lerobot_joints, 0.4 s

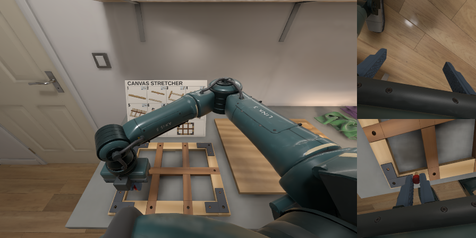R joints 89 8 -97 110 -93 84 122, 317 40 931, 0 -1 -100, -34 -94 1, 13. L joints -15 31 -55 40 -145 7 -154, 21 369 402, 1 -1 -100, -1 100 -1, 110. Torso joints 404. Base. Head -20 39. Camera 110 -29 1343, 73 -27 -63, -34 -94 0
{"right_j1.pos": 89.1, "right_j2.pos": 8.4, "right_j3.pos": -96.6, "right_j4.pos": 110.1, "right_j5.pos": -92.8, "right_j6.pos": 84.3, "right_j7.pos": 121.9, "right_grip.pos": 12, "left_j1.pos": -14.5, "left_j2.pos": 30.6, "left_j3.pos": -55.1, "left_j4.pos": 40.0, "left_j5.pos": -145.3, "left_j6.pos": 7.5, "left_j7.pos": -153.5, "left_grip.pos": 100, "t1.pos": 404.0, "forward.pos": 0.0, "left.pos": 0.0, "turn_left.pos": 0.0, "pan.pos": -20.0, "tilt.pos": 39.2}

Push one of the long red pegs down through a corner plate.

{"right_j1.pos": 86.0, "right_j2.pos": -5.9, "right_j3.pos": -97.9, "right_j4.pos": 96.0, "right_j5.pos": -94.7, "right_j6.pos": 83.0, "right_j7.pos": 122.5, "right_grip.pos": 0, "left_j1.pos": -14.6, "left_j2.pos": 30.5, "left_j3.pos": -54.9, "left_j4.pos": 40.1, "left_j5.pos": -145.4, "left_j6.pos": 7.5, "left_j7.pos": -153.5, "left_grip.pos": 100, "t1.pos": 404.0, "forward.pos": 0.0, "left.pos": -0.1, "turn_left.pos": 0.0, "pan.pos": -19.9, "tilt.pos": 39.3}
